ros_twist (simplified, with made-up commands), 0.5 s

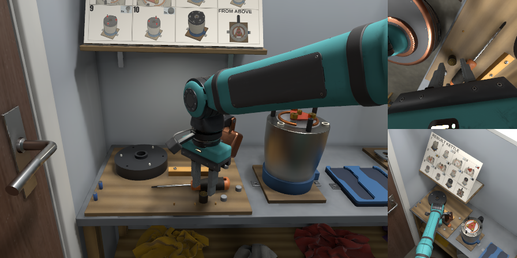R 321 289 56, 0 0 -100, 47 88 0, 37. Base. Camera -226 185 451, 89 22 -41, 25 -97 3

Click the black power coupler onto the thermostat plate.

twist: {linear: {x: 0.002, y: -0.001, z: -0.016}, angular: {x: 0.00, y: 0.00, z: 0.00}}
gripper: {position: 0.037}
cmd_vel: {linear: {x: 0.000, y: 0.000}, angular: {z: 0.000}}
